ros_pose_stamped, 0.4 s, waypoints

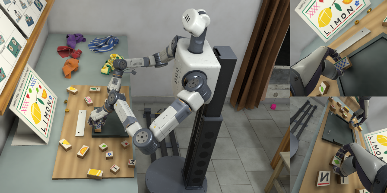R 444 -209 842, 0 -1 -100, 34 94 0, 37, tips 16 23 123, 23 75 125, 6 75 125, -10 40 65, -21 39 59. L 547 71 870, -1 -1 -100, -100 1 1, 31, tips 15 -24 124, 23 -70 125, 6 -70 125, -11 -43 56, -22 -42 51. Base. Camera 471 1316 2029, -11 -79 -61, -99 8 7
right_pose: {position: {x: 0.4442, y: -0.2086, z: 0.8419}, orientation: {x: 0.172, y: 0.985, z: -0.003, w: 0.003}}
right_gripper: {position: 0.0366}
right_thumb: {thumb_x: 0.0155, thumb_y: 0.0231, thumb_z: 0.1234}
right_index: {index_x: 0.0233, index_y: 0.0746, index_z: 0.1248}
right_middle: {middle_x: 0.0060, middle_y: 0.0749, middle_z: 0.1247}
right_ring: {ring_x: -0.0100, ring_y: 0.0402, ring_z: 0.0652}
right_little: {little_x: -0.0213, little_y: 0.0390, little_z: 0.0591}
left_pose: {position: {x: 0.5475, y: 0.0705, z: 0.8701}, orientation: {x: 0.705, y: -0.709, z: -0.001, w: 0.006}}
left_gripper: {position: 0.0309}
left_thumb: {thumb_x: 0.0154, thumb_y: -0.0240, thumb_z: 0.1242}
left_index: {index_x: 0.0235, index_y: -0.0699, index_z: 0.1250}
left_middle: {middle_x: 0.0061, middle_y: -0.0700, middle_z: 0.1250}
left_ring: {ring_x: -0.0105, ring_y: -0.0430, ring_z: 0.0559}
left_little: {little_x: -0.0220, little_y: -0.0418, little_z: 0.0511}
base: {forward: 0.0000, left: 0.0000, turn_left: 0.000}

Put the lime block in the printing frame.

right_pose: {position: {x: 0.4441, y: -0.2085, z: 0.8371}, orientation: {x: 0.172, y: 0.985, z: -0.003, w: 0.003}}
right_gripper: {position: 0.0168}
right_thumb: {thumb_x: 0.0168, thumb_y: 0.0415, thumb_z: 0.1189}
right_index: {index_x: 0.0227, index_y: 0.0640, index_z: 0.1232}
right_middle: {middle_x: 0.0060, middle_y: 0.0639, middle_z: 0.1225}
right_ring: {ring_x: -0.0096, ring_y: 0.0402, ring_z: 0.0641}
right_little: {little_x: -0.0209, little_y: 0.0389, little_z: 0.0578}
left_pose: {position: {x: 0.5503, y: 0.0727, z: 0.8532}, orientation: {x: 0.704, y: -0.710, z: 0.000, w: 0.002}}
left_gripper: {position: 0.0157}
left_thumb: {thumb_x: 0.0165, thumb_y: -0.0412, thumb_z: 0.1201}
left_index: {index_x: 0.0225, index_y: -0.0619, index_z: 0.1231}
left_middle: {middle_x: 0.0061, middle_y: -0.0621, middle_z: 0.1230}
left_ring: {ring_x: -0.0106, ring_y: -0.0427, ring_z: 0.0559}
left_little: {little_x: -0.0213, little_y: -0.0409, little_z: 0.0517}
base: {forward: 0.0000, left: 0.0001, turn_left: 0.000}
